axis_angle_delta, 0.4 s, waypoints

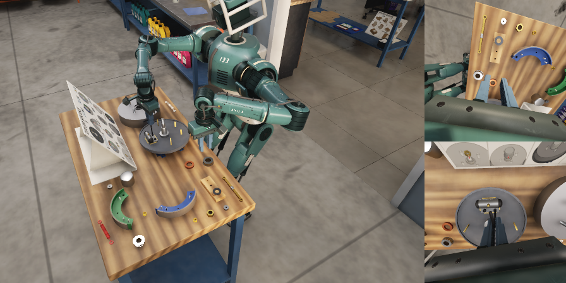R 480 30 138, -1 0 -100, 17 -99 0, 4. L 383 359 206, -1 -1 -100, 100 1 -1, 22. Base. Camera 767 1065 947, -38 -64 -67, -87 50 1

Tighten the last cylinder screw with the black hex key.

right position: 0.1 0.1 -0.2; rotation: -0.01 0.01 -1.00 56.1; gripper: 0.0
left position: 0.0 0.0 0.0
base: 0.0 0.0 0.0
